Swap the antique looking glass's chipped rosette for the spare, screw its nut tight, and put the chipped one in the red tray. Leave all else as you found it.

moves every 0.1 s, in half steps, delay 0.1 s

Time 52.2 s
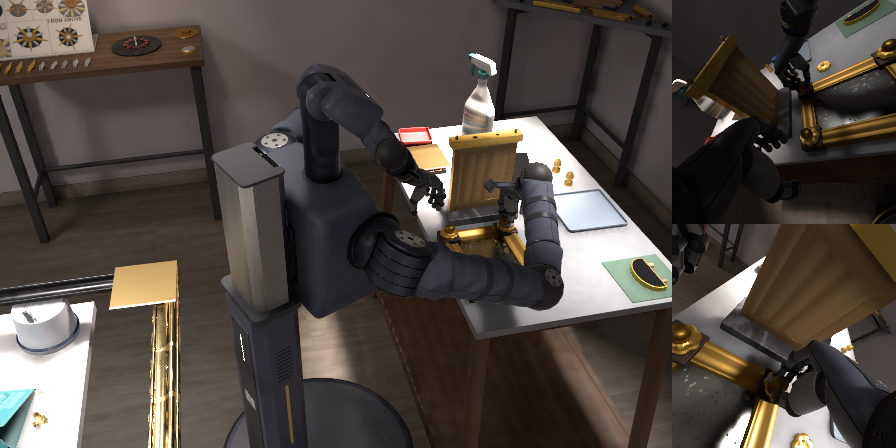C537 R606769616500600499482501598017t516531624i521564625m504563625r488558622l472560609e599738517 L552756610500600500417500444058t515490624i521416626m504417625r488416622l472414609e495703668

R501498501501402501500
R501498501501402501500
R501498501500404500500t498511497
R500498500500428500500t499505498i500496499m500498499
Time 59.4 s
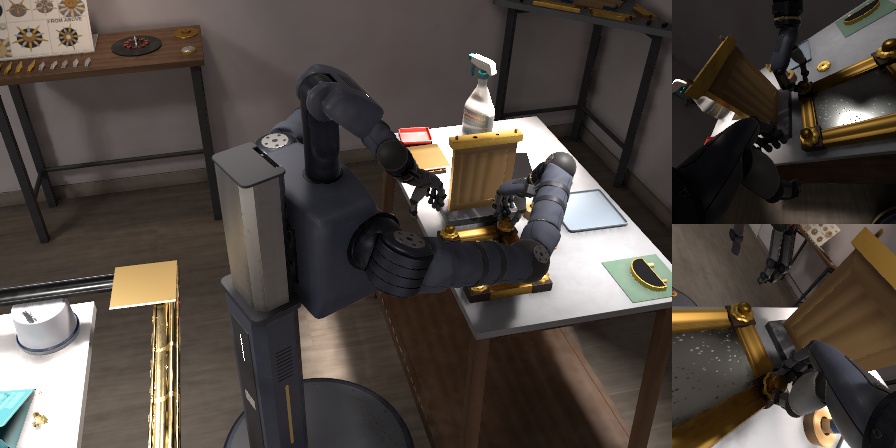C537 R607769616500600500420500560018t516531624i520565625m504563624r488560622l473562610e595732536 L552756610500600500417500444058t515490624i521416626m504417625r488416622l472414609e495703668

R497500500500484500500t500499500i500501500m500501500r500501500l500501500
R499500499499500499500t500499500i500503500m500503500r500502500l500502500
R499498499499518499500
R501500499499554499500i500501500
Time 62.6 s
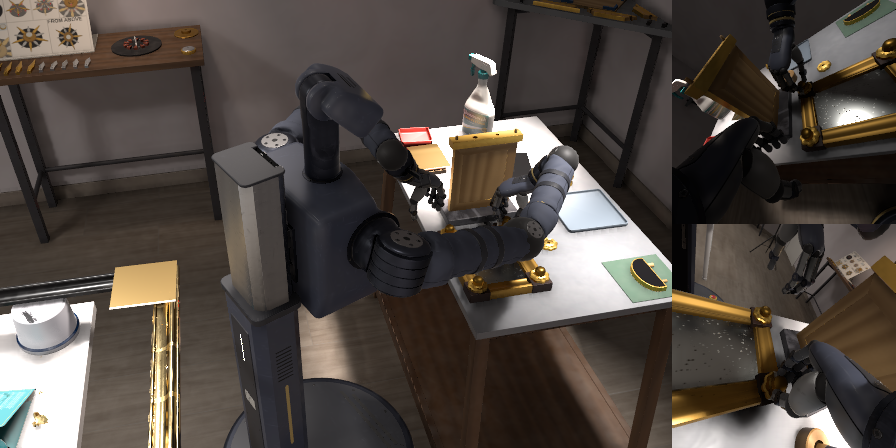C537 R607769616500600501409500542018t515531624i521564625m504563624r488560622l473562609e594726541 L552756610500600500417500444058t515490624i521416626m504417625r488416622l472414609e495703668

R497500500499498499500t501507498i500495499
Rt500502500i500499500m500499500
R499498501500502500500t500499500i500501500m500501500r500501500l500501500
R500498500500512500500t500498500i500502500m500503500r500503500l500503500
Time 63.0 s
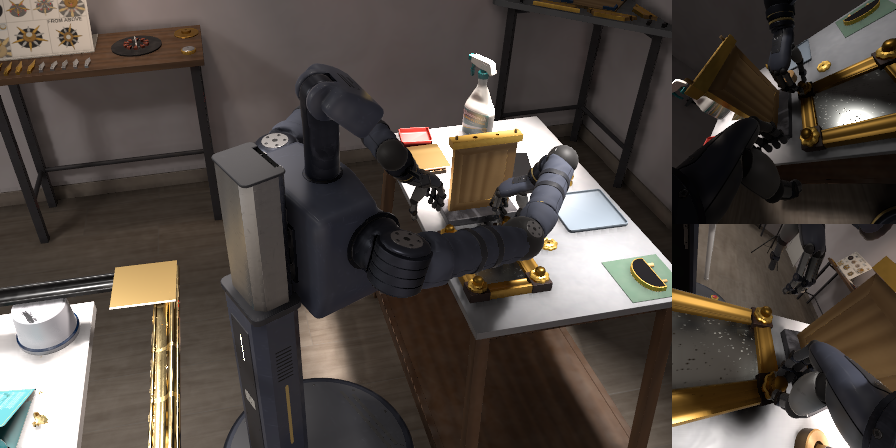C537 R607769616500600500409500541019t515530624i521565625m504563624r488560622l473562609e594726542 L552756610500600500417500444058t515490624i521416626m504417625r488416622l472414609e495703668

R500500500499544499500i500502500
R501500499499580499500
R501500496500596500500
R500500497501600501500t500501500
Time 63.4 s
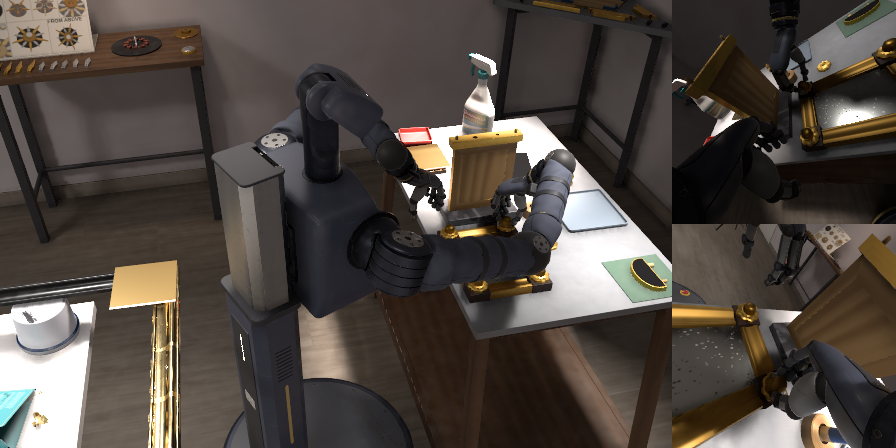C537 R607768617501600499427501568024t515528624i521567625m504566624r488563622l473565609e597732532 L552756610500600500417500444058t515490624i521416626m504417625r488416622l472414609e495703668

R499500499501600501500t501500500r500503500l500503500e501546436
R497500500501600501500t500499500e484556465 L500500500
R500498500501604499500
R500500500500606500500i500499500m500501501l500501500
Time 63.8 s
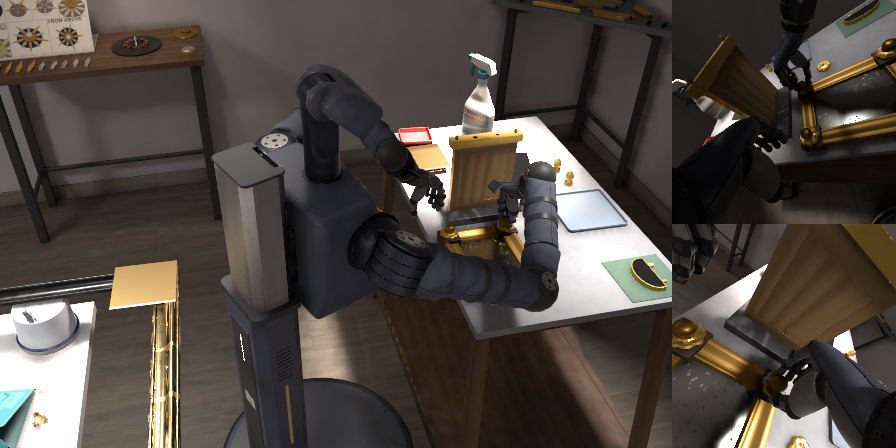C537 R606769616500600500494500600024t515528624i521567625m504566624r488565622l473567609e597743518 L552756610500600500417500444058t515490624i521416626m504417625r488416622l472414609e495703668

R500500500500606500500t500502500e479524527
R500500500499606499500t500507499i499496499m501500500r500497500l500498500
R501500501499582499500t501511497i499494498m501498499r500496500l500496500
R499502501499542499500t501513497i499493498m500496499r500496500
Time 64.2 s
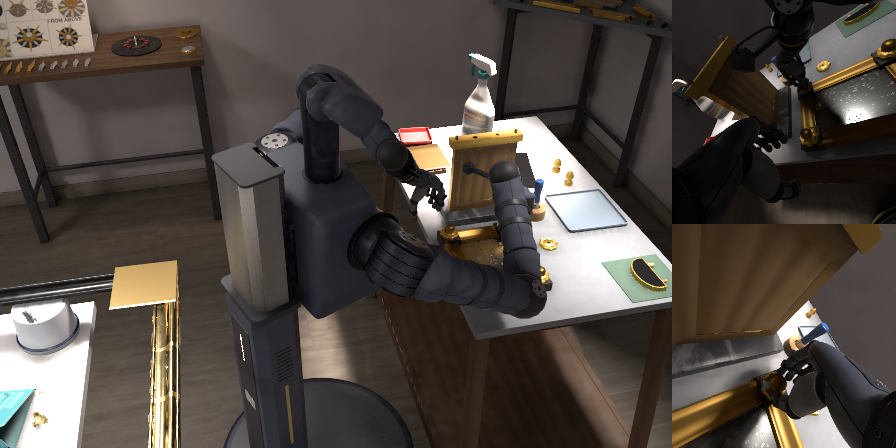C537 R607768616500600500568500573023t515529624i521566625m504567625r488566622l472568609e593748522 L552756610500600500417500444058t515490624i521416626m504417625r488416622l472414609e495703668

R500502500499514499500 L500500500
R501502501497500500500t503512497l500499500
R501502501497468500500t504512497i500493499r500499500l500499500
R501502501499426501500
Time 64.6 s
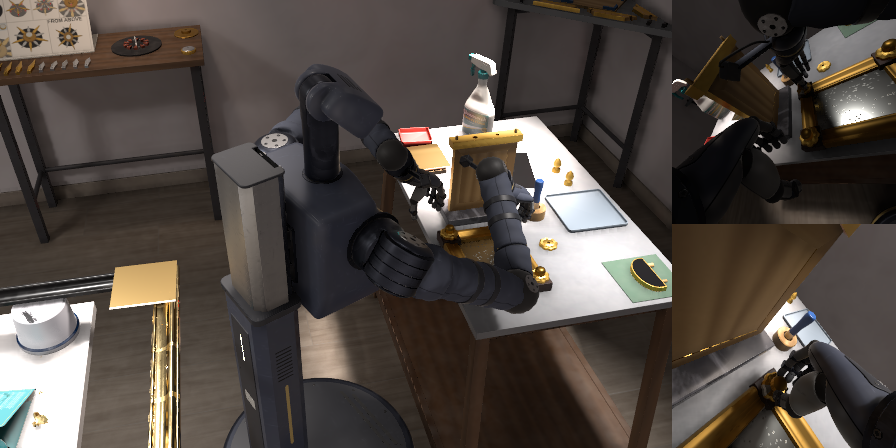C537 R606768616500600501580499560019t513531624i521565625m504563624r488562622l472564609e591749526 L552756610500600500417500444058t515490624i521416626m504417625r488416622l472414609e495703668

R501502501499400501500 L500500500
R501502501499394501500
R501502501500394500500t501512497i500493498
R500502500501396501500
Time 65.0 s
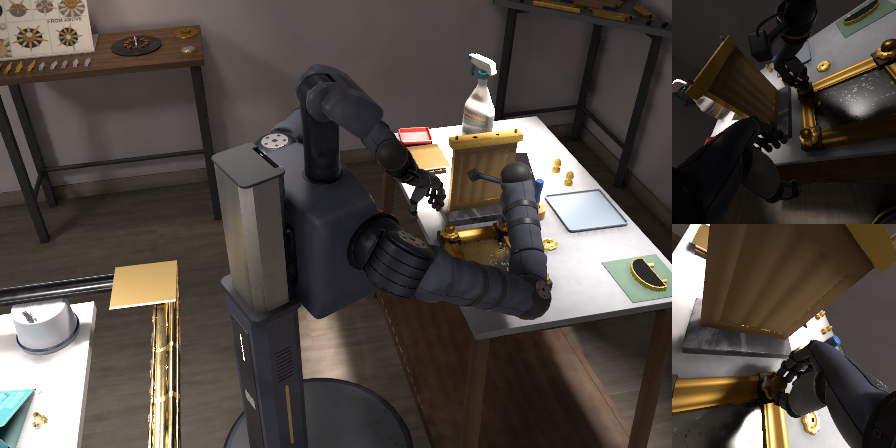C537 R606768616500600499527501596018t515531624i521565625m504563624r488561622l472563609e595746518 L552756610500600500417500444058t515490624i521416626m504417625r488416622l472414609e495703668

R500502500500396503500
R500502503500392503500
R500502503501392501500
R499502501500396500500
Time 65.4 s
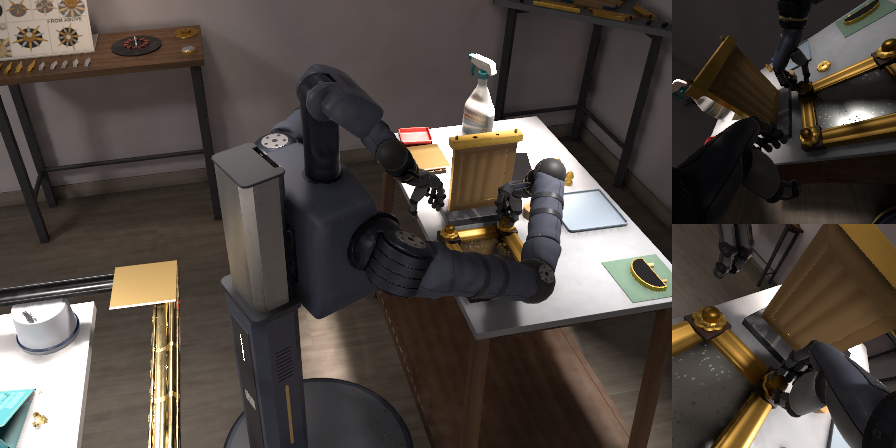C537 R607768616500600499450501586018t515531624i521565625m504564624r488561622l472563609e597738525 L552756610500600500417500444058t515490624i521416626m504417625r488416622l472414609e495703668

R497500500500412500500t501507498i499495499
R497500500499450501500t500502500i500499500
Rt500499500i500501500m500501500r500501500l500501500
R499500499499500499500t500498500i500503500m500503500r500503500l500503500
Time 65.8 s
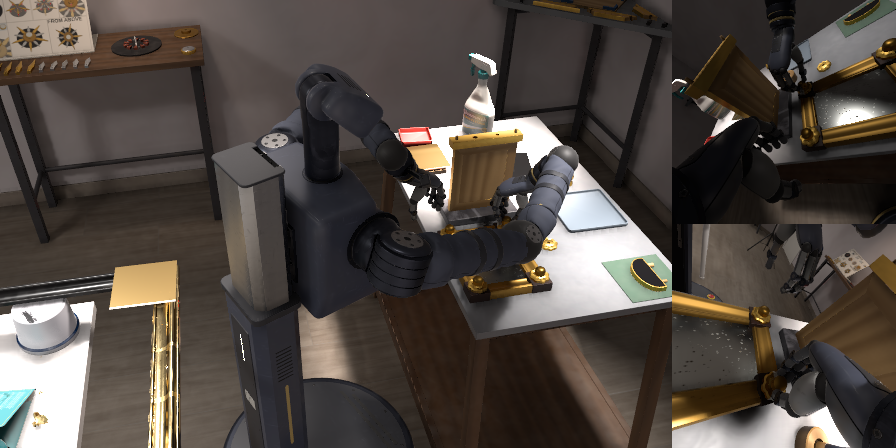C537 R607768617500600500409500542019t515530624i521565626m504563624r488561622l472563609e593728542 L552756610500600500417500444058t515490624i521416626m504417625r488416622l472414609e495703668

R499500499500516500500
R500500500500554500500i500501500m500501500
R501500499499586499500
R500498497500600500500
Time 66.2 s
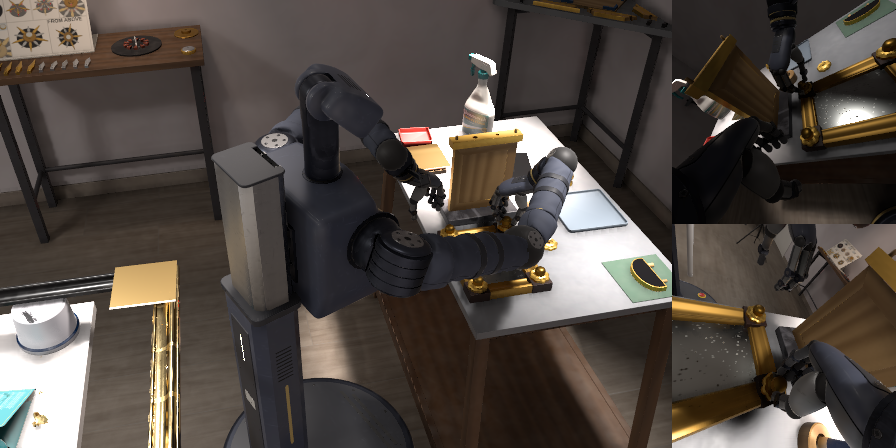C537 R607769617500600500418500557024t515528624i521568626m504566624r488564622l472566609e595732537 L552756610500600500417500444058t515490624i521416626m504417625r488416622l472414609e495703668

R499498499501604501500r500504500l500504500e514540418
R499500499501604501500t500499500m500501501 L500500500
R499500499500602500500
R499500501500600500500
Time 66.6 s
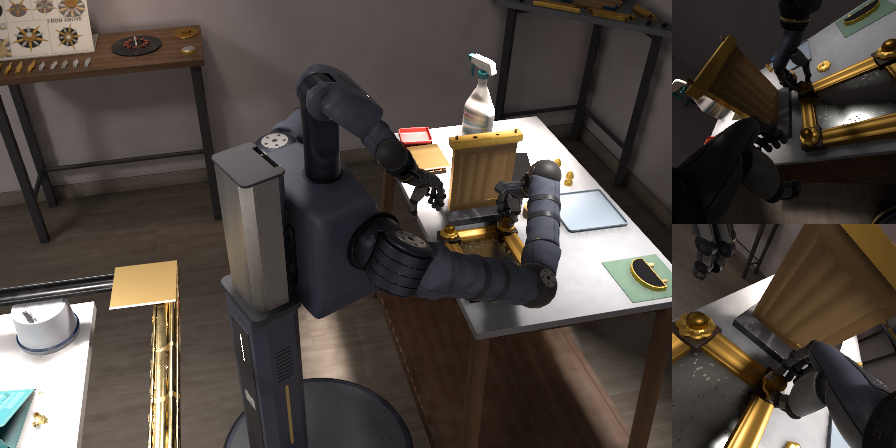C537 R607768616500600499482501598024t515528624i521568625m504566625r488567622l472569609e598741519 L552756610500600500417500444058t515490624i521416626m504417625r488416622l472414609e495703668

R499500501501600501500t500500501i500498500m500499500r500499500l500499500
R499500501500604500500t500504500
R499500501500604500500t500502500i500498500m500498500r500498500l500498500
R499500501500574500500t500506500i500494500m500495500r500494500l500495500
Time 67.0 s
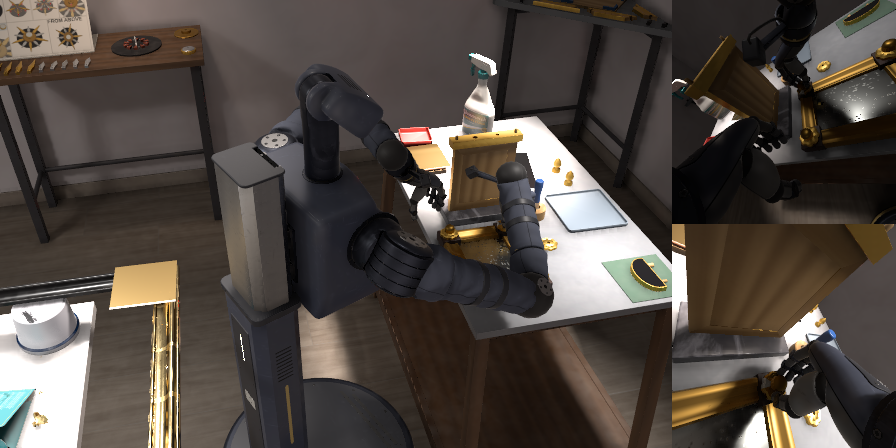C537 R607768616500600500556500583023t515528625i521566626m504566625r488567622l472569609e595745519 L552756610500600500417500444058t515490624i521416626m504417625r488416622l472414609e495703668

R499502501499534499500t501501500l500495500
Rt501503499i500499499m501500500r500494500l500494500
R501502499497496500500t502509497i499497498m500501499
R500502500499460501500t502515496i499495498m500500499
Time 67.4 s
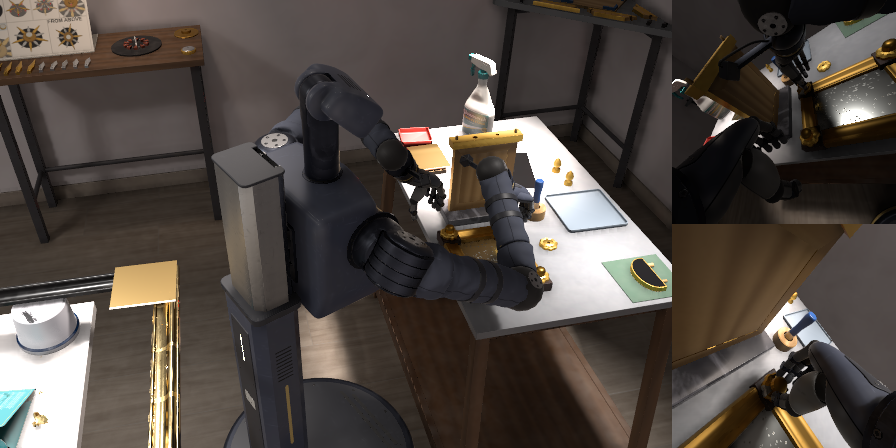C537 R607768616500600501581500559020t514528625i521564626m504562625r488561622l472564609e593747525 L552756610500600500417500444058t515490624i521416626m504417625r488416622l472414609e495703668

R500500500500418500500t502515496i499493498m500498499
R501500499500398500500t501514496i500493498
R503500500500396500500i500492498m500497499 L500500500
R501500501501398501500e525458486
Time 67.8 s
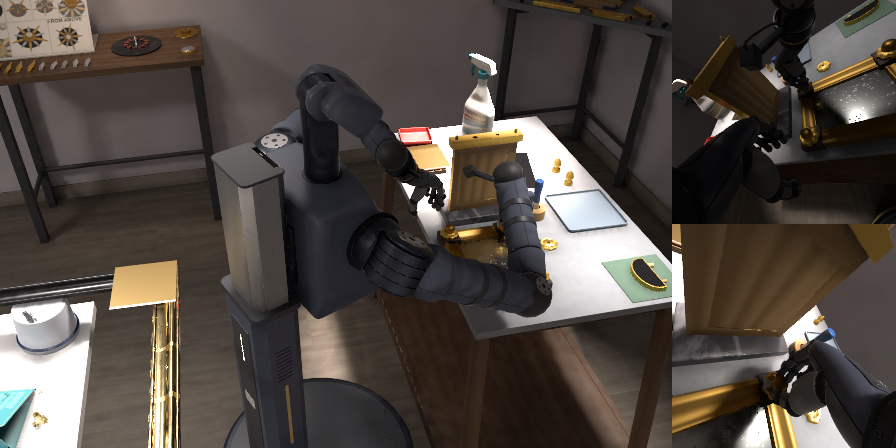C537 R606769616500600499541501591018t516531624i521564625m504563625r488559622l472561609e596745518 L552756610500600500417500444058t515490624i521416626m504417625r488416622l472414609e495703668

R501500501501402501500t500512496e527442501
R503500500501404501500
R501500501501402501500
R500500503501402501500
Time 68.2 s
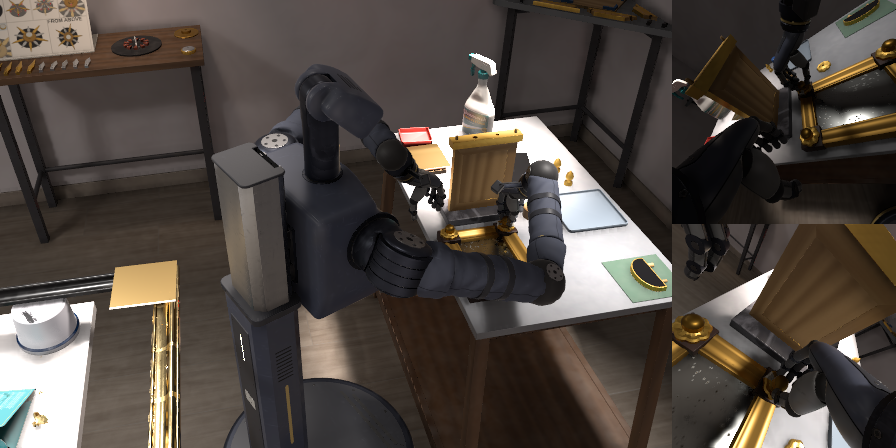C537 R607769616501600499468501595017t516532624i521564625m504563625r488559622l472561609e600735519 L552756610500600500417500444058t515490624i521416626m504417625r488416622l472414609e495703668

R500500503501402501500
R500500503501408501500t499512497
R499498501500440503500
R499498501499476501500
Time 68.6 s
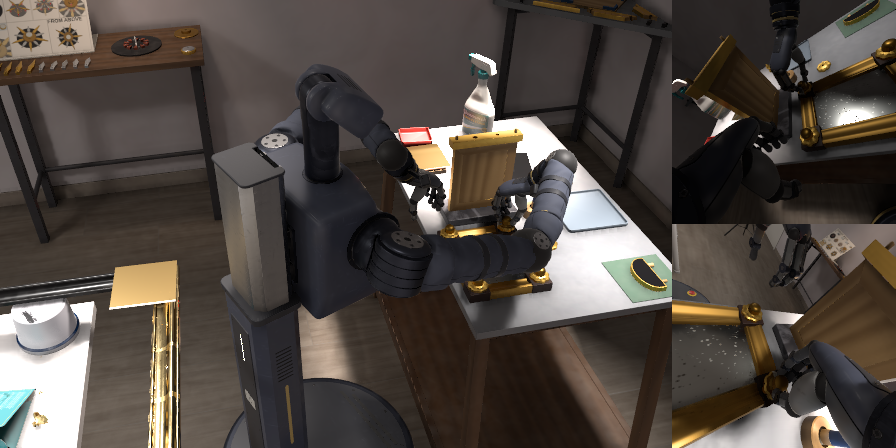C537 R607769616500600500414500551017t516531624i521564625m504563625r488559622l472561609e595727538 L552756610500600500417500444058t515490624i521416626m504417625r488416622l472414609e495703668

hold
hold
Rt499510497i500493498
Rt500504499i500498499m500499499
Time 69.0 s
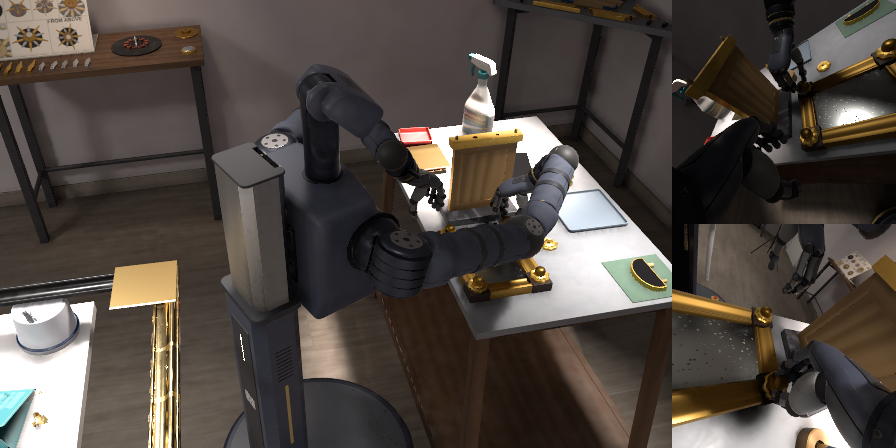C537 R607769616500600500409500541017t515531624i521564625m504563625r488559622l472561609e594725542 L552756610500600500417500444058t515490624i521416626m504417625r488416622l472414609e495703668

R497498500t500499500i500501500m500501500r500501500l500501500
R497498500500510500500t500498500i500502500m500502500r500502500l500502500
R499498501500546500500t500498500i500503500m500503500r500504500l500504500e523526443
R500500500501580499500m500502500r500503500l500503500
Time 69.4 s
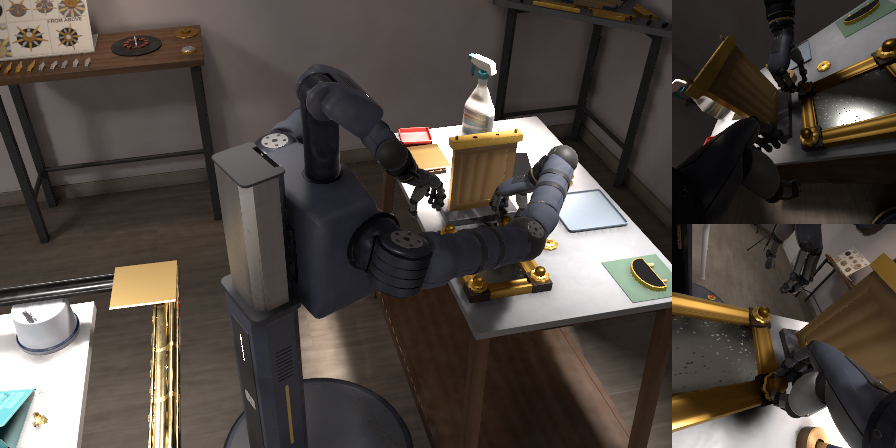C537 R606768617500600499412500548022t515528624i521566625m504564625r488561622l472563609e594726541 L552756610500600500417500444058t515490624i521416626m504417625r488416622l472414609e495703668

R500500497501596499500i500501500
R500500497501600501500
R499500499501600501500t500499500r500505500l500505500 L500500500
R497500500501598501500m500501500e490548462
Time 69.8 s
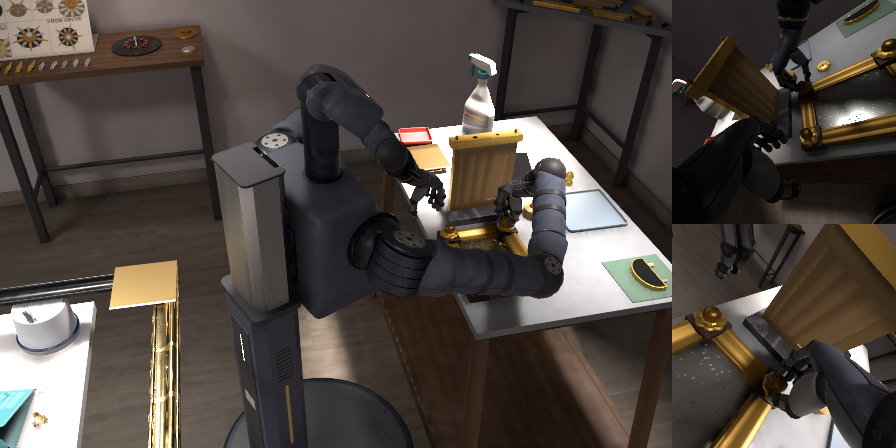C537 R607768616500600499467501594024t515528624i521568625m504566625r488563622l472565609e600734521 L552756610500600500417500444058t515490624i521416626m504417625r488416622l472414609e495703668

R500500500501598501500m500501501e469572492
R501500499500604500500t500499500
R500500500499606499500t500503499i500499499r500499500l500499500
R500500500499606499500t500508498i500496499m501499499
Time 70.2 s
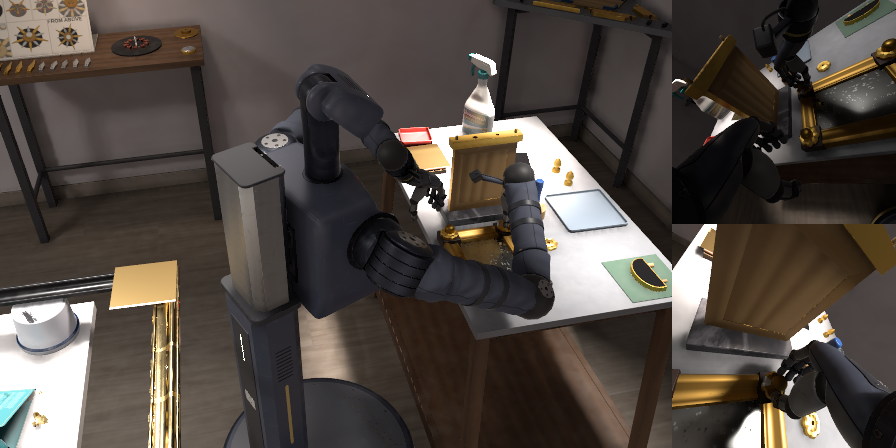C537 R607768616500600500541500591025t515527624i521567625m504567625r488568622l472570609e596745517 L552756610500600500417500444058t515490624i521416626m504417625r488416622l472414609e495703668

R499500501500586500500t500504500i500496500m500494500r500494500l500495500
R501500501500548500500t500497501i500502501m500495500l501494500
R501502501m500496500r500495500
R500502500497500500500t501503500i500499500m500501500r500497500l500496500
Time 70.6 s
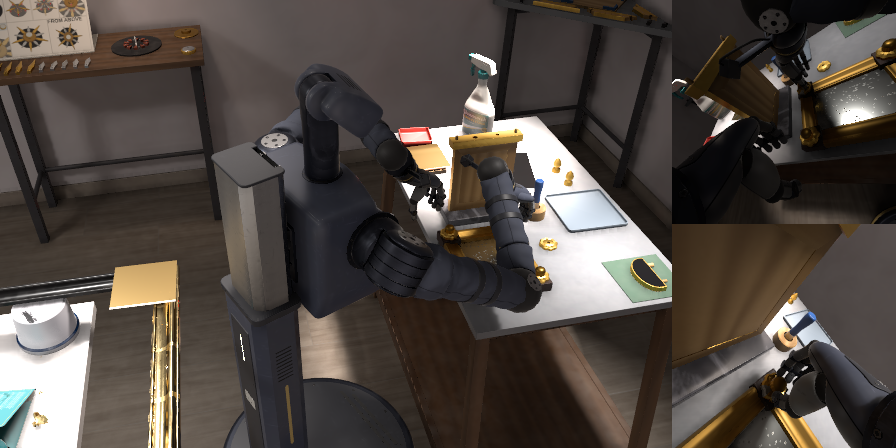C537 R607768616500600501581500559022t514527624i521566625m504562625r488562622l472564609e592748525 L552756610500600500417500444058t515490624i521416626m504417625r488416622l472414609e495703668

R500502500497472500500t501510498i499494499m500499499r500499500l500499500
R500502500497430500500t501515496i499491498m500498499
R500500500500402500500t501514496r500499500l500499500
R501500499501396501500t501514496i500492498m500497499r500498500l500498500
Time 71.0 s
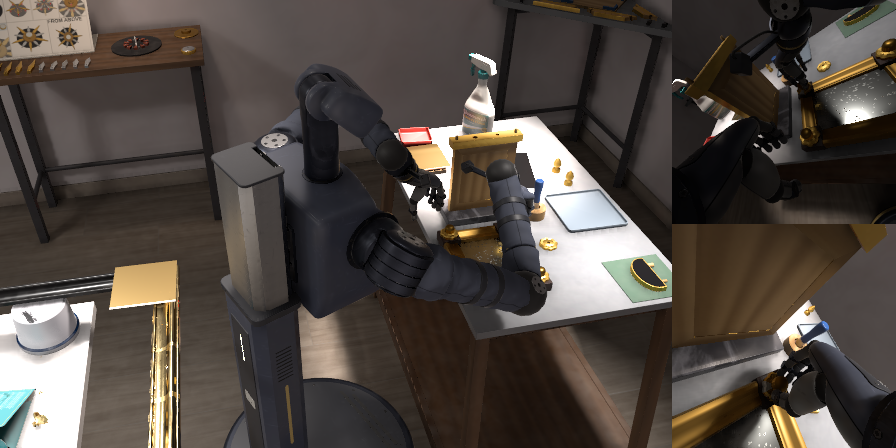C537 R606769616500600499555501583018t516531624i521564625m504562625r488561622l473563609e594747521 L552756610500600500417500444058t515490624i521416626m504417625r488416622l472414609e495703668

R501498499501396501500t500513496
R501498501501398501500
R501498501501400501500m501496499
R501498501501398501500m501497499
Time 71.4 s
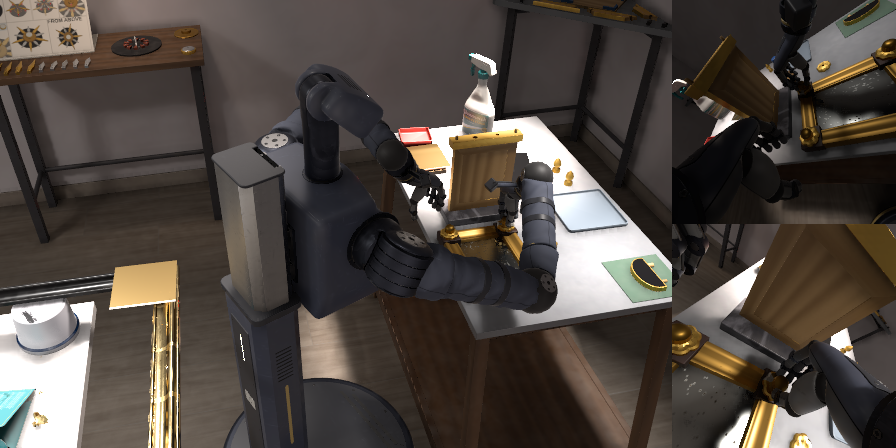C537 R606769616500600499481501598017t516531624i521564625m503562625r488559622l472561609e597742518 L552756610500600500417500444058t515490624i521416626m504417625r488416622l472414609e495703668

R500500500501396501500e497450571
R500498500500398500500
R500498500500404500500t499509497i499494498
R499498501501438501500t500503499i500497499m500499499
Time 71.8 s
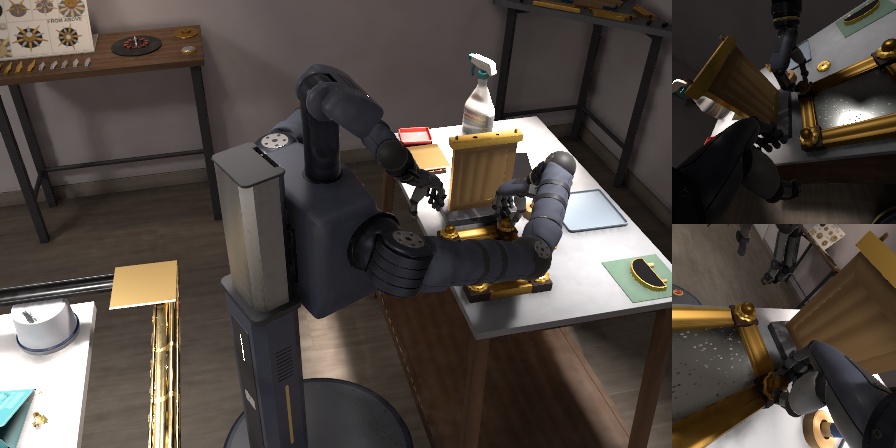C537 R607769616501600500418501558017t516532624i521564625m504562625r488559622l472561609e596732533 L552756610500600500417500444058t515490624i521416626m504417625r488416622l472414609e495703668

R499498501500476500500t500499500i500501500m500501500r500501500l500501500
R499496499499496499500t500499500i500502500m500502500r500502500l500502500
R499496499500508500500t499498500i500503500m500503500r500504500l500504500
R500498500500542500500r500503500l500503500
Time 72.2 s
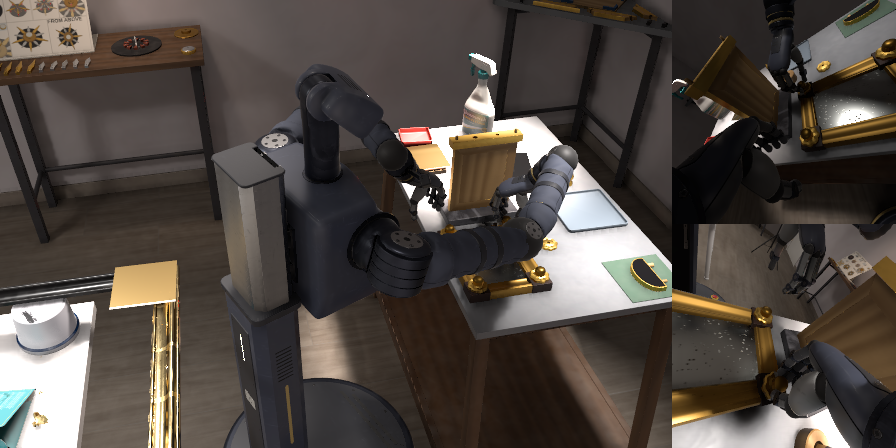C537 R607768616500600500409500542021t516529624i521566625m504564625r488560622l472562609e593727542 L552756610500600500417500444058t515490624i521416626m504417625r488416622l472414609e495703668

R500500500499578501500e528544418
R500500497500594500500
R499500499500600500500
R497500500501602501500t500499500m500502500r500506500l500506500e503544435
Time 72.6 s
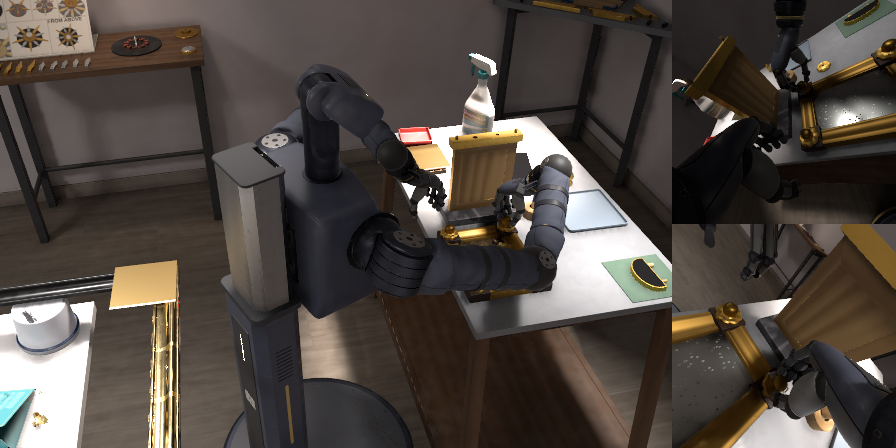C537 R607768616501600499447501585024t516528624i521568625m504565625r488562622l472564609e598734527 L552756610500600500417500444058t515490624i521416626m504417625r488416622l472414609e495703668

R497500500501600501500e484558462
R500500500500602500500t499499500e476554484
R500500500500606500500l500501500
R499498501501606499500t500502500i499499500r500498500l500498500
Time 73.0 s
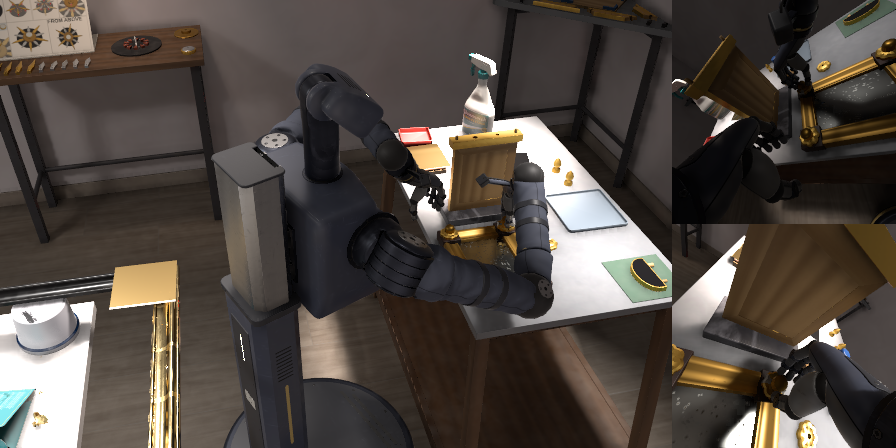C537 R607768616500600499522501597025t515527624i521568625m504567625r488568622l472570609e596745518 L552756610500600500417500444058t515490624i521416626m504417625r488416622l472414609e495703668

R499500501499606499500t500506499i499496499m500499500l500498500
R500502500499586499500t500504500i500495500m500496500r500494500l500495500
R499502501499546499500t500498500r500494500l500494500
R500502500497516500500i500502500m500496500
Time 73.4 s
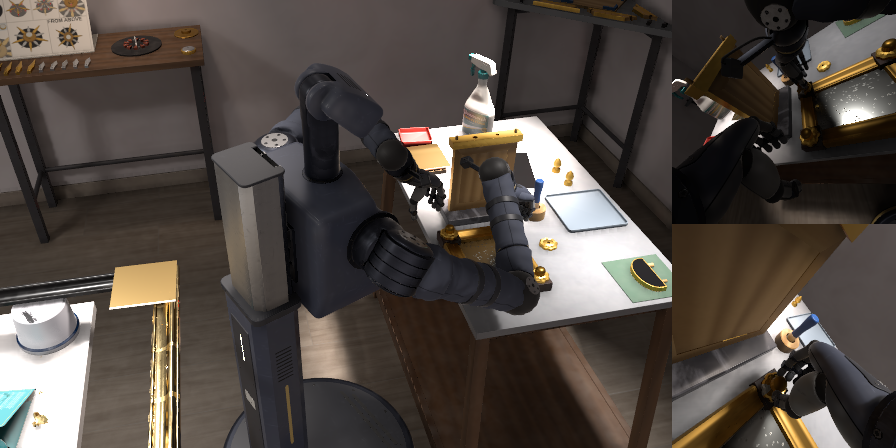C537 R606768616500600501579499562021t514529624i521565625m504565625r488564622l472566610e591749524 L552756610500600500417500444058t515490624i521416626m504417625r488416622l472414609e495703668

R501502499499502501500m500496501
R500502500499472501500t501505499i500497499m500501500r500498500l500498500
R500502500499428499500t501510498i500493499m500501499r500500499l500500499
R501500499500402500500t501513498i500492499m500500499
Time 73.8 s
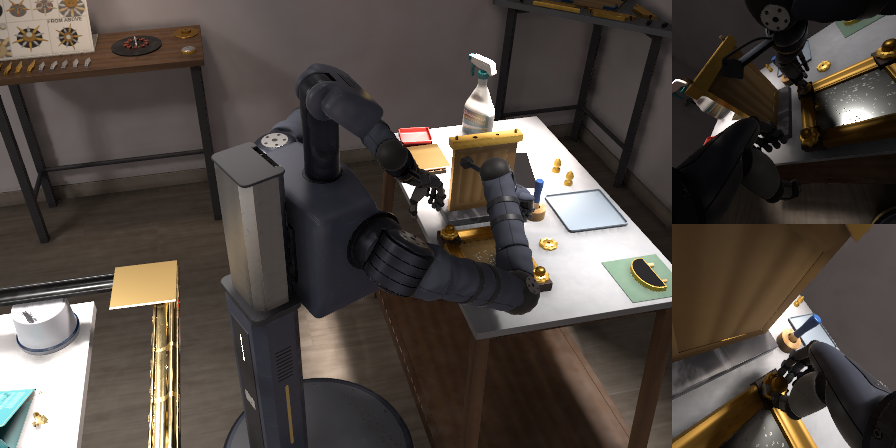C537 R606769617500600499563500578019t516529624i521564625m504563625r488560622l472562609e592749522 L552756610500600500417500444058t515490624i521416626m504417625r488416622l472414609e495703668

R501500499500396500500t500512497i499493498r500499500l500499500
R501500499501396501500t500512497i499492498m500498500
R503500500501396501500t500512496i499490497m500497499r500498500l500498500
R501500501501396501500t500512497
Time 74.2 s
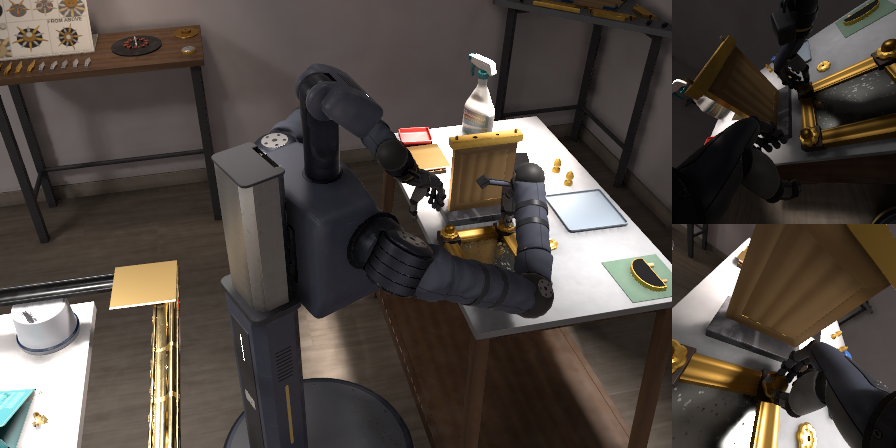C537 R606769616500600499499501600017t516531624i521565625m504563625r488559622l472561609e596745518 L552756610500600500417500444058t515490624i521416626m504417625r488416622l472414609e495703668

R501498501500394500500
R501498501500392500500
R500500500500396500500
R500498500500408503500
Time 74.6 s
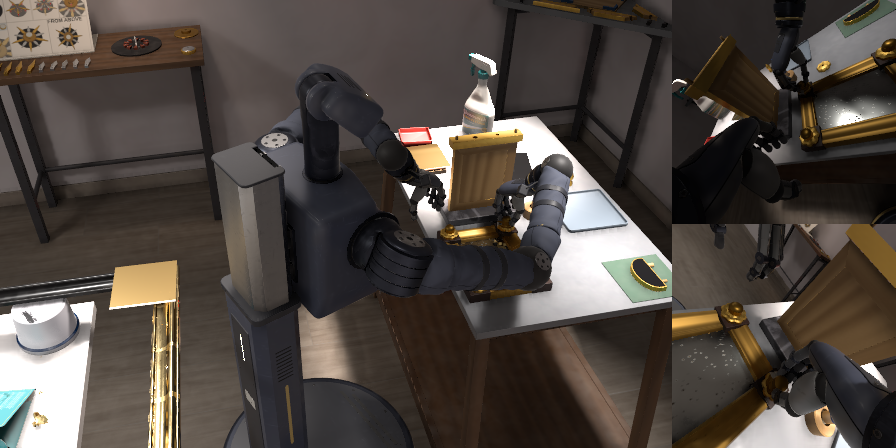C537 R607769616501600500428501569017t516531624i521564625m504562624r488559621l472560609e596736529 L552756610500600500417500444058t515490624i521416626m504417625r488416622l472414609e495703668

R499498501500446503500
R497498500500482500500
hold
hold
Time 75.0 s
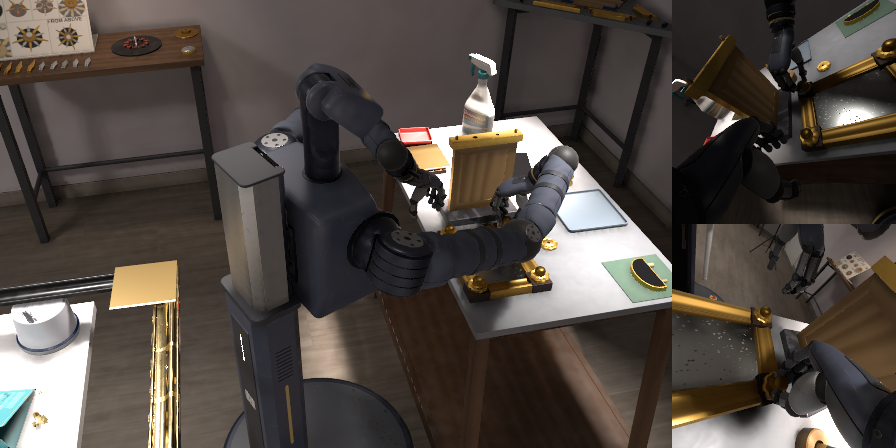C537 R607769616500600501409500542017t516531624i520564625m504562625r488559621l472560609e593728542 L552756610500600500417500444058t515490624i521416626m504417625r488416622l472414609e495703668

R499498501499498499500t500508498i500493499m500499500
Rt500502500i500498500
R500498500500502500500t500499500i500501500m500501500r500501500l500501500
R500498500500512500500t500498500i500503500m500503500r500503500l500503500
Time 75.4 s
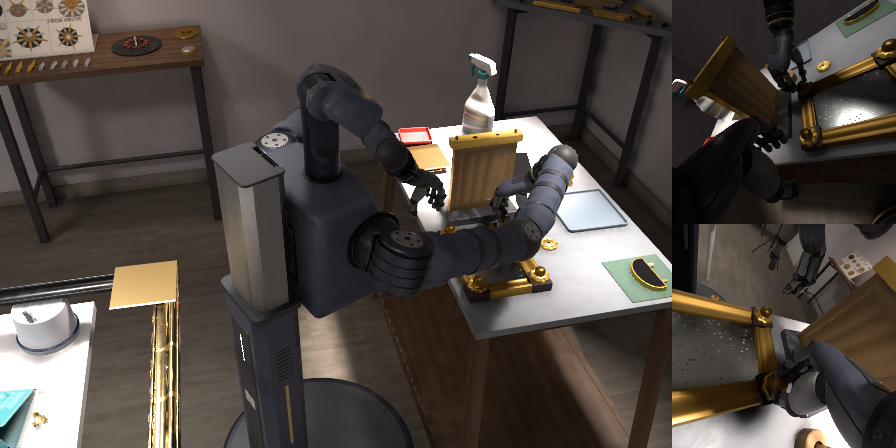C537 R607768616500600500409500541019t516530625i521564626m503562625r488559621l472560609e593727542 L552756610500600500417500444058t515490624i521416626m504417625r488416622l472414609e495703668

R500500500500544500500t500498500i500503500m500504500r500504500l500504500
R500500500500578500500
R500500497500598500500i500500499m500501500
R500500497501604501500
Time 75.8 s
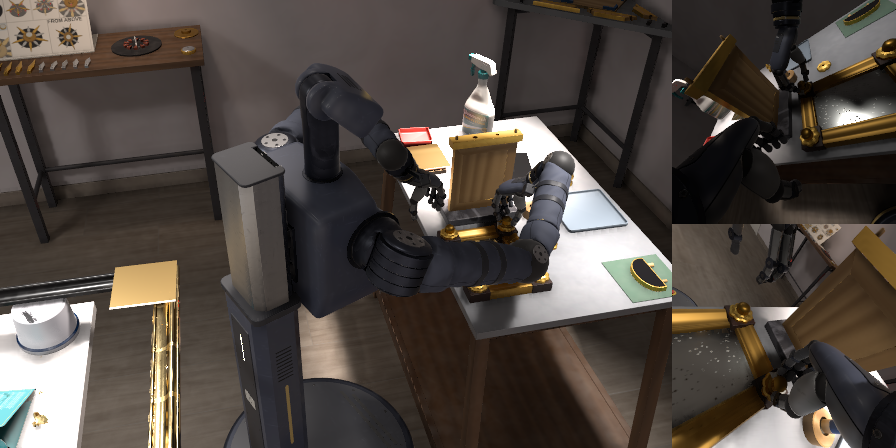C537 R607768617501600499434501575024t515528625i521568626m503566625r488562621l472564609e595734533 L552756610500600500417500444058t515490624i521416626m504417625r488416622l472414609e495703668

R499500499501604501500t500499500r500505500l500505500
R499498499500602500500
R497500500500602500500
R499500501501602501500t500501500i500502501r500500501l500500501
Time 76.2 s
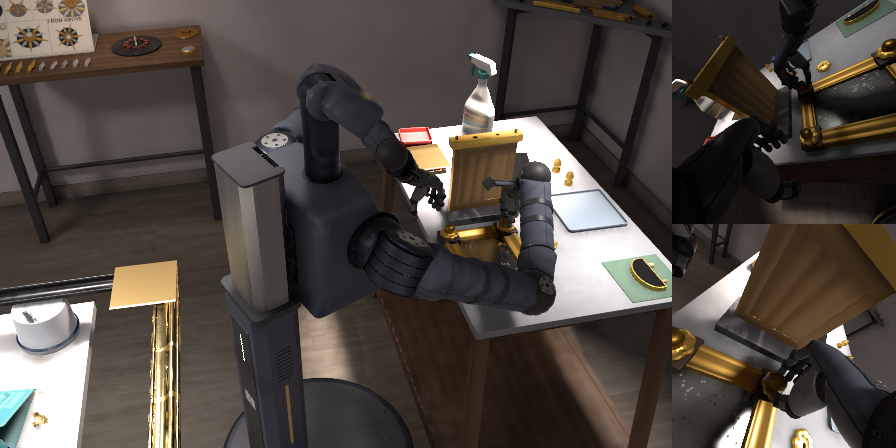C537 R607768616500600499506501600025t515527625i521567625m503566625r488567621l472568609e597743518 L552756610500600500417500444058t515490624i521416626m504417625r488416622l472414609e495703668

R500500500501602499500i500498501r500499500
R499500501500604500500t500502499i500500501
R500498503500582500500t500506500i500494500m501496501r500494500l500494500
R499502501499542499500t500505500i500493499m501496500r500495500
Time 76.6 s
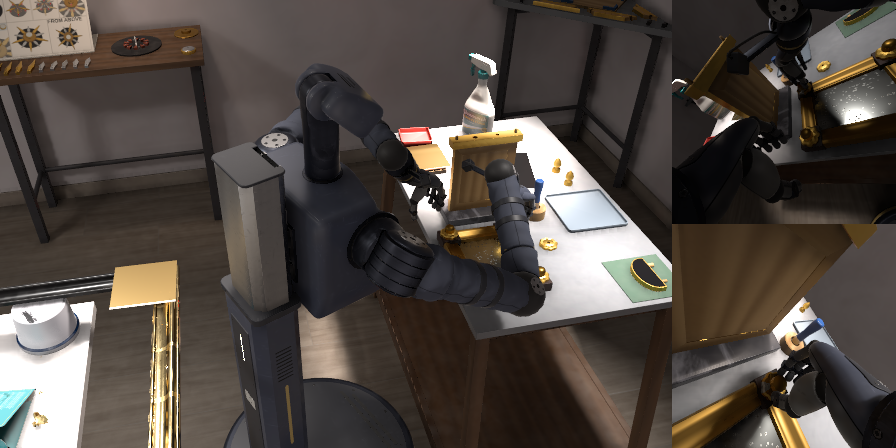C537 R606768616500600501574500568023t515528624i521567626m503566625r488566621l472568610e593748522 L552756610500600500417500444058t515490624i521416626m504417625r488416622l472414609e495703668

Rt500499500m500495500
Rt501504499i500496499m500500499r500496500l501496500
R500502500499468501500t501510497i500494498m500500499e514490480
R500502500499424501500t501516496i500492498m500499499
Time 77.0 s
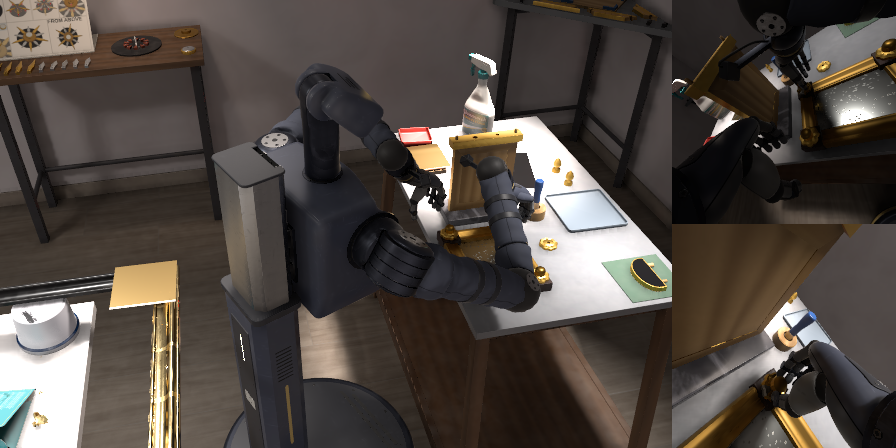C537 R606768617500600500578500562019t515529625i521564626m504562625r488560622l472561610e591748526 L552756610500600500417500444058t515490624i521416626m504417625r488416622l472414609e495703668

R501500499500400500500m500497499
R503498497500396500500i499492498m500495499r500499500
R503500500501396501500
R503500500501398501500i499491497e516466507
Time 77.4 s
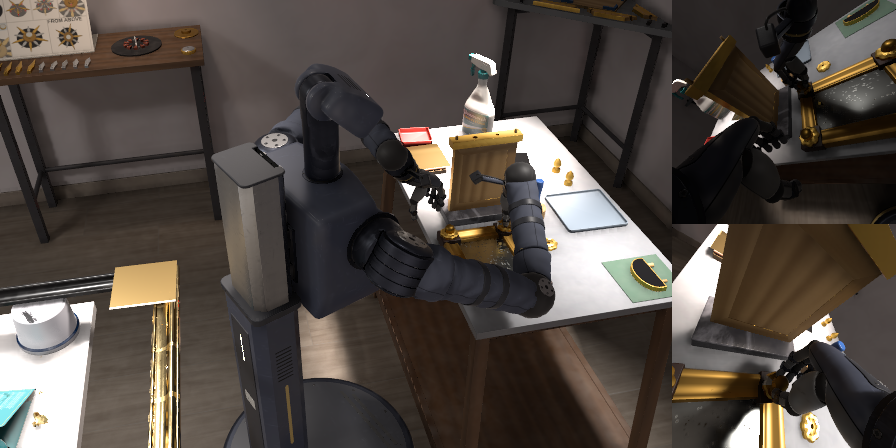C537 R606769616500600499517501599017t516531624i521564626m504563625r488558622l473560610e596744517 L552756610500600500417500444058t515490624i521416626m504417625r488416622l472414609e495703668

R503500500501400501500t499513496
R503500500501398501500
R501500501501396501500
R501500501501398501500
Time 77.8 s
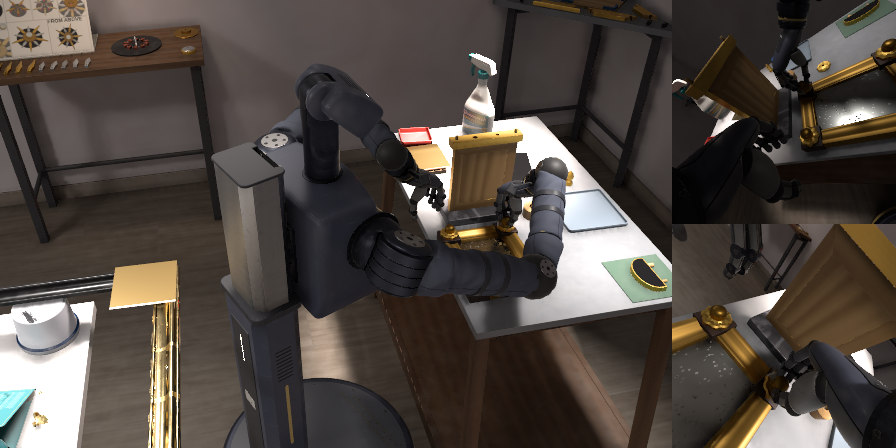C537 R606769616500600499444501583017t516531624i521563626m504562625r488558622l473560610e598737524 L552756610500600500417500444058t515490624i521416626m504417625r488416622l472414609e495703668

R501498501500406500500t499510497i500493498m500497499
R499498501500440500500t500503499i500498499m500499499
Rt500499500i500501500m500501500r500501500l500501500
R500498500500498500500t500498500i500503500m500503500r500503500l500503500
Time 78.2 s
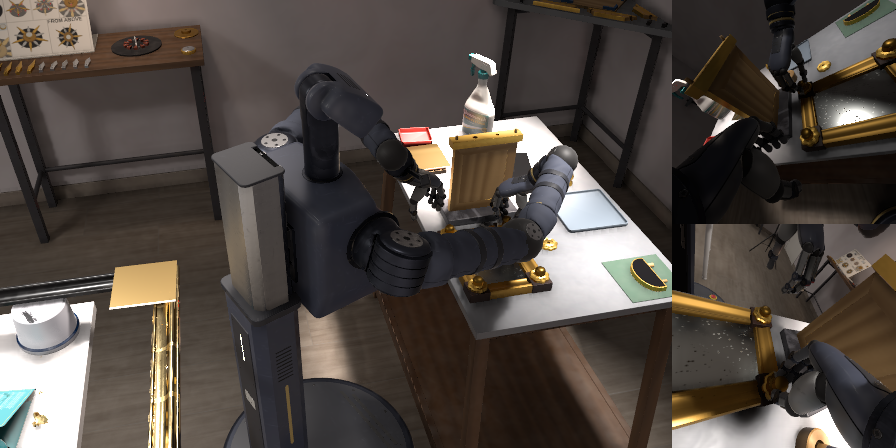C537 R607769616500600500409500542018t517530624i521564625m504562625r488558622l473560610e593727541 L552756610500600500417500444058t515490624i521416626m504417625r488416622l472414609e495703668

R500498500500510500500t500498500i500504500m500504500r500504500l500504500e508500486
R500498500500544500500t500497500m500504500r500504500l500504500
R500498500500580500500m500502500
R500500497500596500500
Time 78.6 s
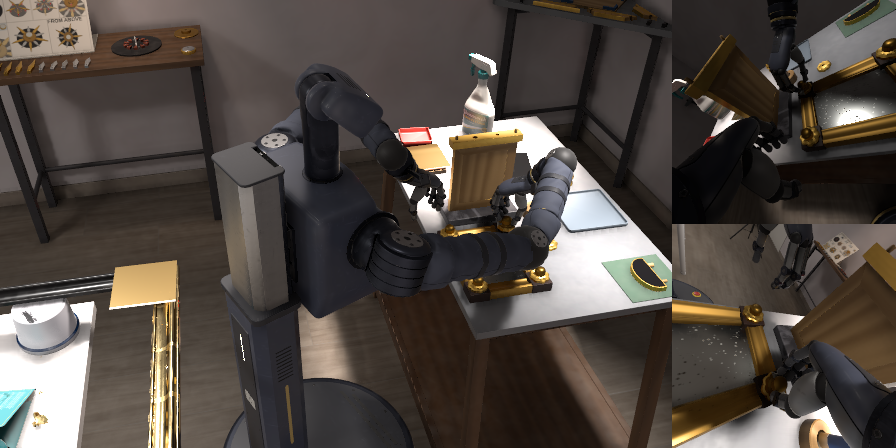C537 R607768617501600499421501561025t517527625i521568625m504567625r488562622l473564610e596729537 L552756610500600500417500444058t515490624i521416626m504417625r488416622l472414609e495703668

R500500497501600501500t499499500r500506500l500506500
R497500500503600500500e500548438
R497500500500600500500r500504500e482558465 L499500501
R499498501500604500500t499500500l500501499
